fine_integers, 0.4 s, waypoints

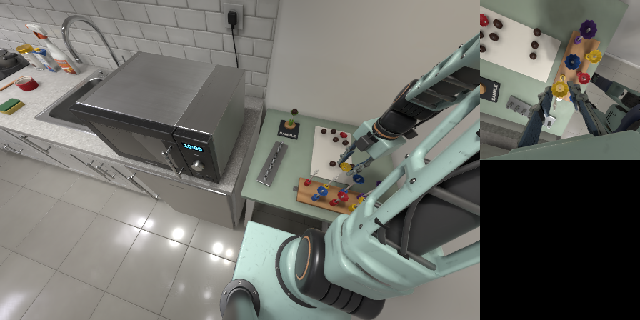R 387 -123 204, 1 0 -100, -81 -59 -1, 38. Camera -15 155 722, 51 15 -85, 29 -96 0
38710,-12348,20427,-28006,14172,-225,3825

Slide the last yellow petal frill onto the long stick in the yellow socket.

38088,-12550,20802,-28067,14191,-76,3642
